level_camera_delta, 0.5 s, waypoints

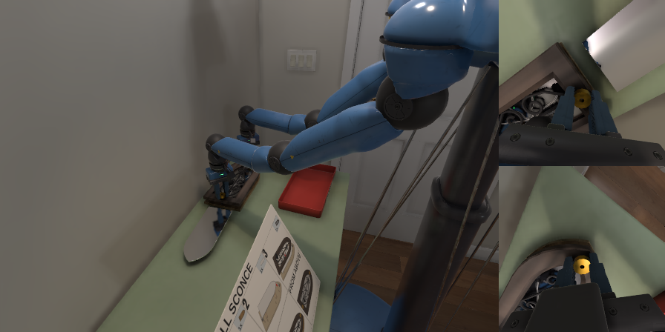R -30 707 1213, 0 100 0, 91 0 42, 24. L -136 706 939, 0 100 0, -91 0 -41, 24. Base. Camera 766, -2 53 85, 100 4 0

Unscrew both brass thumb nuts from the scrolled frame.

R500500500500573500515 L500500500500573500515 B500500500
